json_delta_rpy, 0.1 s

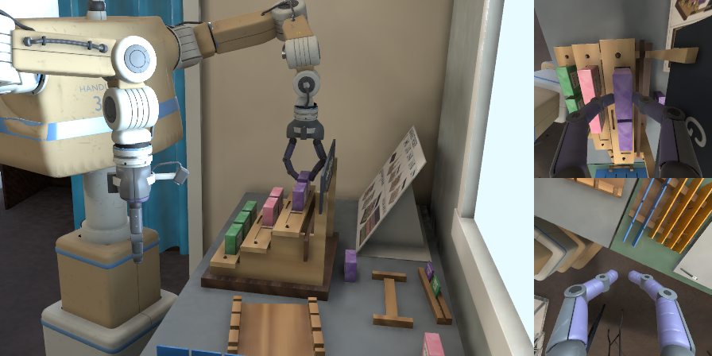R 373 -287 235, 3 -4 -100, 69 -72 5, 14, tips 0 -16 146, 0 15 147. L 375 317 207, 0 3 -100, 94 34 1, 20, tips 0 19 145, 0 -17 146. Base. Camera 982 -922 638, -48 83 -30, 86 50 2

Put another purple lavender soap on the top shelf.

{"right": {"position": {"x": -0.1, "y": 0.3, "z": 0.1}}, "left": {"position": {"x": 0.1, "y": -0.2, "z": -1.2}, "grip": 0.04}}
